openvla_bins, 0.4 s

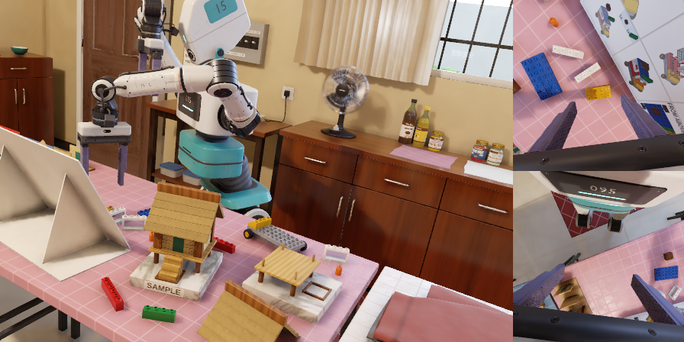R -367 -279 1500, -13 94 31, 50 33 -80, 128. L -425 30 1229, -13 94 31, -83 7 -56, 84. Base. Camera 1371, 13 -94 -31

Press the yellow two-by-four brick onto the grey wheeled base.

128 128 128 128 128 128 255 127 136 131 128 128 128 168 128 128 128
